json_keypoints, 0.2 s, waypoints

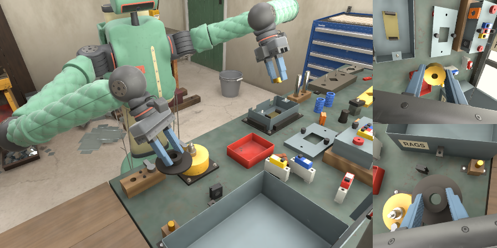R 904 -138 133, 44 30 -85, 57 -82 0, 40. L 773 298 201, 51 5 -86, 86 4 51, 35. Base. Camera 1376 -282 539, -78 31 -54, 40 91 -6
{"right": {"points": [851.5, -175.0, 234.2, 886.9, -113.6, 132.7, 921.3, -163.3, 132.7]}, "left": {"points": [712.1, 292.7, 303.5, 796.9, 299.6, 214.6, 750.0, 297.3, 186.5]}, "base": [0.0, 0.0, 0.000]}

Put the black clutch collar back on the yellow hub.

{"right": {"points": [815.9, -135.2, 240.6, 862.6, -90.0, 139.2, 874.5, -107.2, 139.2]}, "left": {"points": [711.9, 293.3, 303.7, 792.5, 299.9, 212.3, 754.1, 298.0, 189.2]}, "base": [0.0, -0.1, 0.000]}
